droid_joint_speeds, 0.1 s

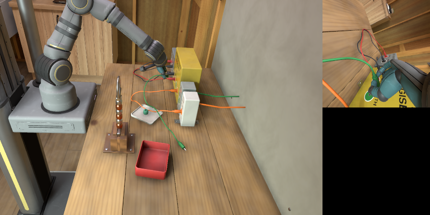R joints -50 26 -47 110 79 51 -141, 502 170 92, 42 0 -91, 1 100 0, 2, tips 15 29 90, 15 50 92, 5 38 52. Torso joints 518. Base. Camera 375 -840 644, 10 81 -58, 99 -6 8

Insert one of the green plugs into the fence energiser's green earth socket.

[0.18, 0.33, 0.12, -0.21, 0.22, 0.07, -0.13, 1.00, 0.000, 0.000, 0.000, 0.000, 0.000, 0.000, 0.000, 0.000, 0.000, 0.000, 0.000, 0.000, 0.00]
